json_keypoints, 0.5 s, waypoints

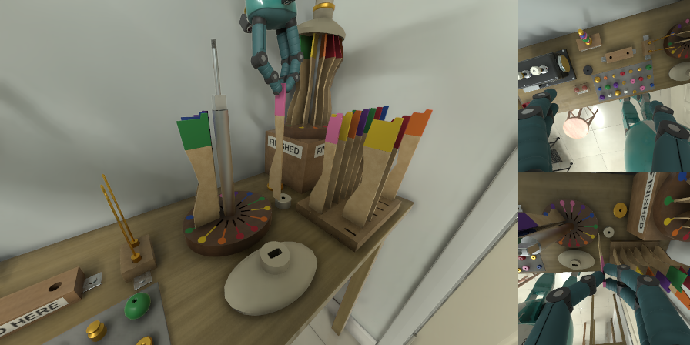R 512 -179 1055, -14 -13 -98, 36 -93 7, 0, tips 0 -8 145, 12 8 146, -12 7 146. L 340 322 1126, 1 0 -100, 0 -100 0, 126, tips 0 75 145, 12 -74 147, -12 -74 147. Base. Head -19 27. Camera 194 -30 1055, 84 -29 -45, -32 -95 0
{"right": {"points": [528.5, -163.5, 1172.5, 508.5, -169.4, 1053.9, 515.7, -188.0, 1055.3], "thumb": [0.0, -7.6, 144.9], "index": [11.5, 7.7, 146.1], "middle": [-11.5, 7.3, 146.0]}, "left": {"points": [338.9, 322.4, 1246.2, 340.1, 248.9, 1126.5, 339.9, 395.0, 1125.9], "thumb": [0.0, 75.1, 145.4], "index": [11.5, -74.1, 146.5], "middle": [-11.5, -74.1, 146.5]}, "base": [0.0, 0.0, 0.000], "head": [-0.330, 0.471]}

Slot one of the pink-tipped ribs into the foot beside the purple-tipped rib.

{"right": {"points": [579.7, -55.9, 1172.0, 558.7, -66.1, 1053.9, 568.5, -83.5, 1055.3], "thumb": [0.0, 12.2, 133.8], "index": [11.5, -7.8, 138.7], "middle": [-11.5, -7.6, 139.2]}, "left": {"points": [338.7, 321.3, 1246.2, 339.2, 248.3, 1126.1, 339.2, 394.4, 1126.3]}, "base": [0.4, 0.7, 0.000], "head": [-0.329, 0.469]}
